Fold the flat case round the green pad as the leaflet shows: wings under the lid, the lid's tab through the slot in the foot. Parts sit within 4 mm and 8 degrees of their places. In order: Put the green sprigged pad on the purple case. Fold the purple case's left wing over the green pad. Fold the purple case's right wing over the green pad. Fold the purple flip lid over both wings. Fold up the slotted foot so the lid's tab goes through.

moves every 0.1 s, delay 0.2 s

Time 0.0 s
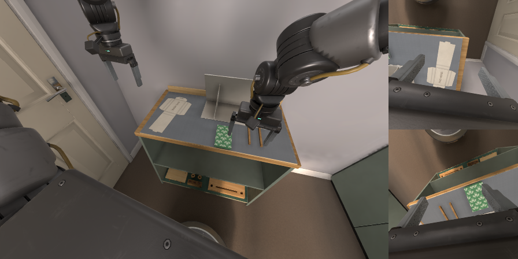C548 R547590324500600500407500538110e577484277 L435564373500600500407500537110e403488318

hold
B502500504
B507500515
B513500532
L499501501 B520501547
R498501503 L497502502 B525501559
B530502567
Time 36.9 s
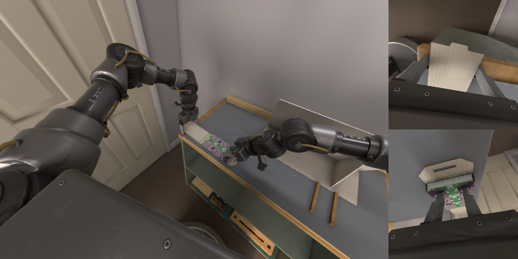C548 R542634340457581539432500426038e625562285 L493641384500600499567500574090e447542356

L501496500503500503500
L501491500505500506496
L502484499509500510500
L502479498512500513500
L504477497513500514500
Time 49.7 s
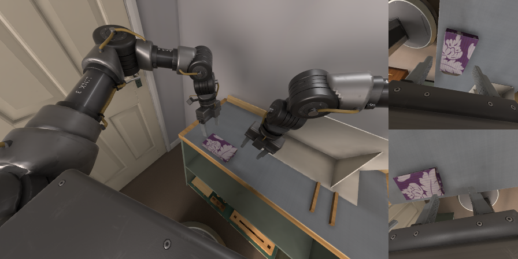C548 R558613325490599510573514433060e613521288 L521613354519596482567500574080e448531354

hold
hold
hold
hold
hold
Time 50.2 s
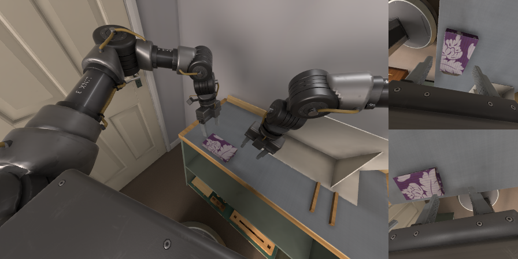C548 R558613325490599510573514433060e612521288 L521613354519596482567500574080e448531354

done
